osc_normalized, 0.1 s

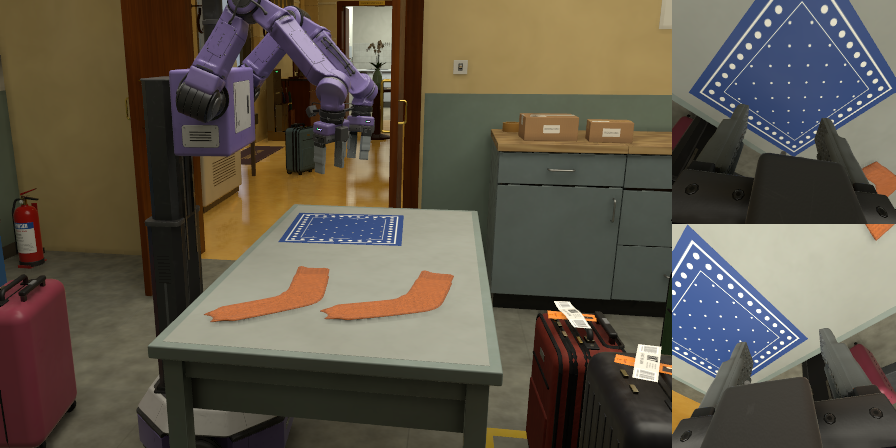R 427 -259 385, -7 13 -99, -56 -83 -7, 70. L 479 78 362, -7 -13 -99, 55 -83 7, 70. Base. Camera 624 -1975 682, -10 96 -26, 99 10 0

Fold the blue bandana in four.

[0.009, 0.041, -0.087, 0.019, 0.018, -0.105, -0.49, -0.014, 0.044, -0.077, -0.020, 0.023, 0.106, -0.49, 0.000, 0.000, 0.000]
